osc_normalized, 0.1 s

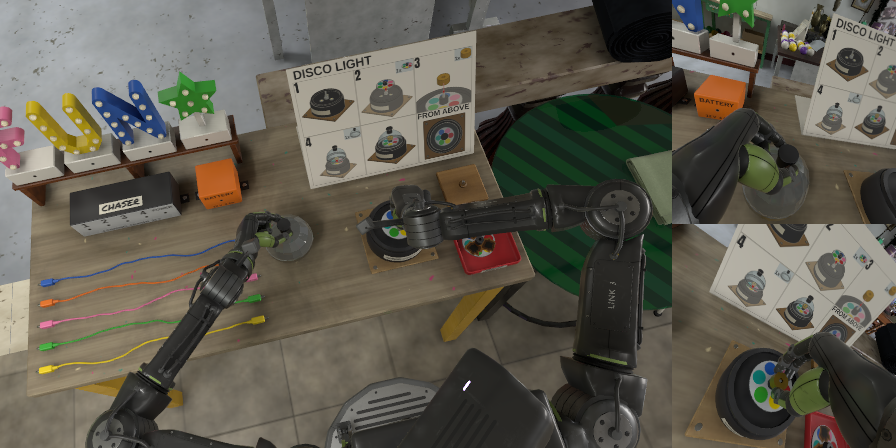R 503 -58 96, 1 1 -100, 99 -16 1, 15, tips 14 32 124, 24 62 125, 6 61 125, -10 42 56, -22 42 51. L 543 192 94, 22 -76 -61, -96 -28 0, 10, tips 16 -29 124, 15 -63 126, 6 -45 63, -10 -43 56, -22 -42 51. Base. Camera 81 135 1084, 41 -5 -91, -21 -98 -4

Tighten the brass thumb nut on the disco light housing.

[-0.001, 0.004, -0.007, 0.008, -0.002, -0.312, 0.99, 0.000, 0.000, 0.000, 0.000, 0.000, 0.000, 0.000, 0.000, 0.000, 0.000, 0.000, 0.000, 0.000, 0.000, 0.000, -0.001, 0.003, 0.000, 0.000, 0.000, 0.000, 1.00, 0.000, 0.000, 0.000, 0.000, 0.000, 0.000, 0.000, 0.000, 0.000, 0.000, 0.000, 0.000, 0.000, 0.000, 0.000, 0.000, 0.000, 0.000]
